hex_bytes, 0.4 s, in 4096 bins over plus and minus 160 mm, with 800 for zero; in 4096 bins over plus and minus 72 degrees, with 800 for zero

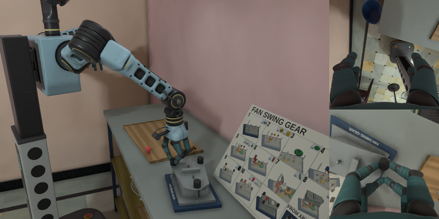R 38 459 853, 7 100 5, -61 0 80, 17, tips 18 -17 130, 19 16 131, -19 6 127, -19 -6 127. L -429 258 1628, 0 100 0, 57 0 -82, 112, tips 19 66 131, 19 -66 131, -19 -66 131, -19 66 131. Base. Camera 555, 0 31 95, 100 1 0

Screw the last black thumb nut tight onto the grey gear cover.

851758805870804D2DFD880083E7D58007A57C38007BC7D48008437D47FF8047FF800800800000800800800800800800800800800800800800800800800
